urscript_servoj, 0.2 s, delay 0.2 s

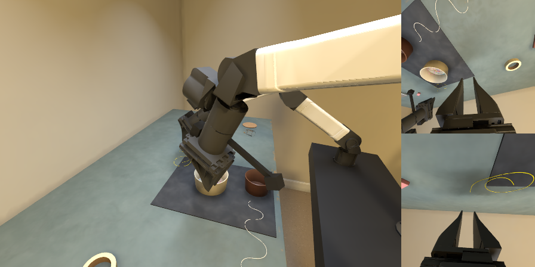R joints 14 57 56 18 99 9, 691 -167 869, 76 2 -65, -2 100 1, 24. L joints 18 9 94 53 92 5, 413 184 982, 39 -9 -92, 22 98 -1, 22. Camera 292 489 1260, 40 -81 -42, -90 -44 1
servoj([0.2404, 0.9939, 0.9850, 0.3119, 1.7338, 0.1532]) # right
rq_move(173) # right
servoj([0.3209, 0.1618, 1.6385, 0.9335, 1.6040, 0.0947]) # left
rq_move(180) # left

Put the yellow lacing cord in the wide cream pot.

servoj([0.2510, 1.1683, 0.6696, 0.5596, 1.7873, 0.2461]) # right
rq_move(41) # right
